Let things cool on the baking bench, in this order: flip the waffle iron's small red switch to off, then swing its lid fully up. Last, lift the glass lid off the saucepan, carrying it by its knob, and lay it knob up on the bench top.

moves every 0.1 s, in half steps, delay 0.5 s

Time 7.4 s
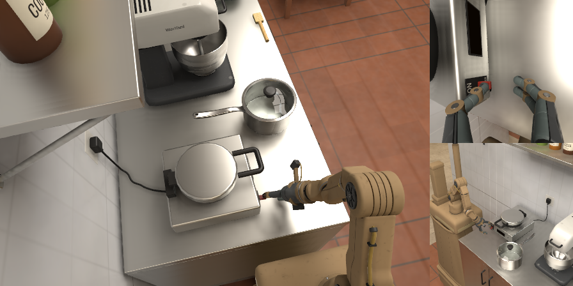C561 R523729327447581525585550517038t500473622i510526623m490526623e554634293

R513446511497500509500
R510448520495500513500
R505450529495498513500
R495458540494496513500
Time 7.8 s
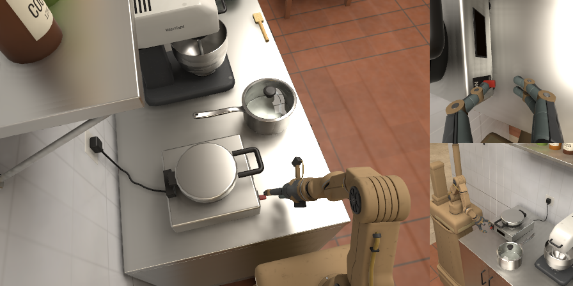C561 R524724328447581524585551516038t500473622i510526623m490526623e554632290

R485470550492494512500
R481478550492494510500
R482482547492496510500
R486488535496498507500
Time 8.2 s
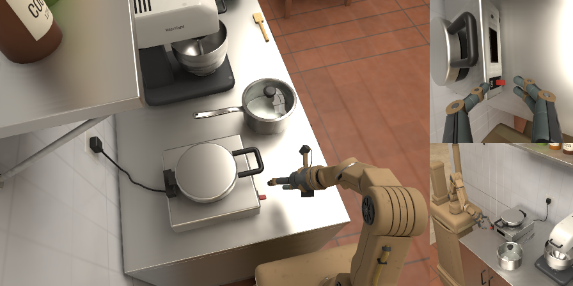C561 R526710332440577522580558515038t500473622i510526623m490526623e557628284

R492492523499500504500
R496496511499500504500
hold
hold
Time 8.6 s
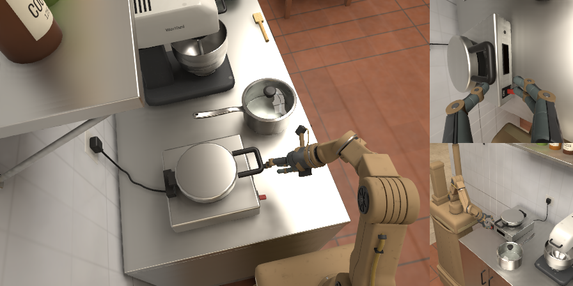C561 R521705342433573514575565514038t500473622i510526623m490526623e557632291

hold
R495504502
R484510503502500501500
R471516505
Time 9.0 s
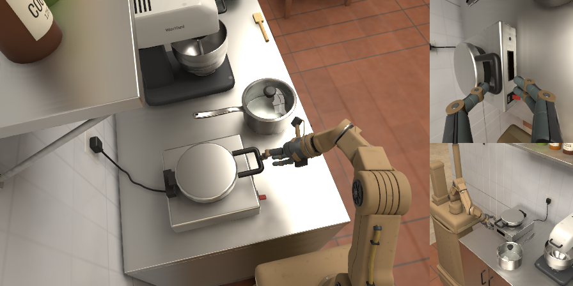C561 R520704345432572512573567514038t500473622i510526623m490526623e557634293

R460520505
R458514505502500501500
R463502502
R475486500
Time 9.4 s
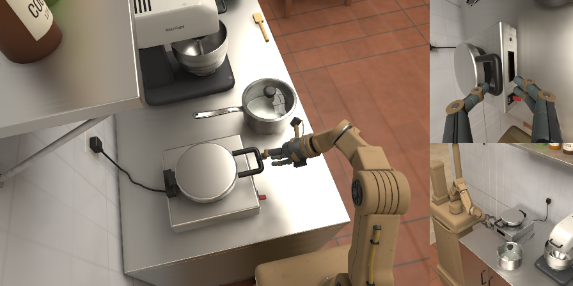C561 R518705345432572513573567514038t500473622i510526623m490526623e556635294

R487470500501500504500
R496450501499500508500
R499432502501502509500i500493499
R494418500501502511500i500491498m500496499
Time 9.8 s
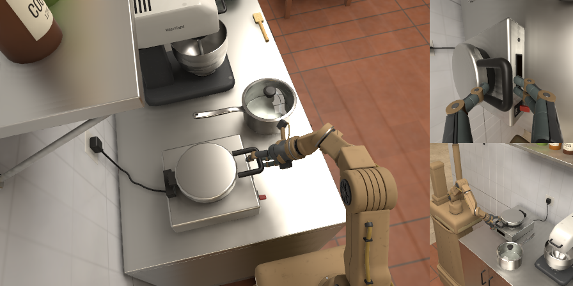C561 R509708346432572513573567515038t500473622i510526623m490526623e552636295

R490408499500502513500i500490498m500495499
R482402496501502515500i500488498
R477400494501502515500i500488498m500495499
R469400492501502515500i500487498m500495499
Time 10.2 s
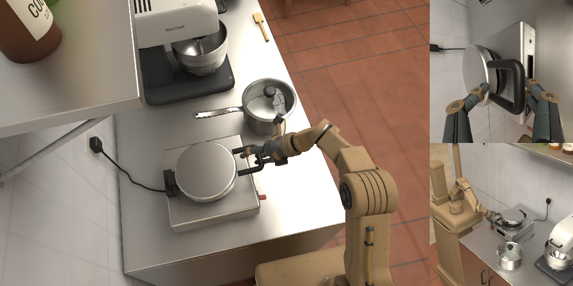C561 R507698346429569514570570514043t500474622i510533624m490529624e552633292

R461404491500502517500i500487497
R455408489499504516500i500487497m500496499
R449412489499504515500i500486497
R439418486501502515500i500486497
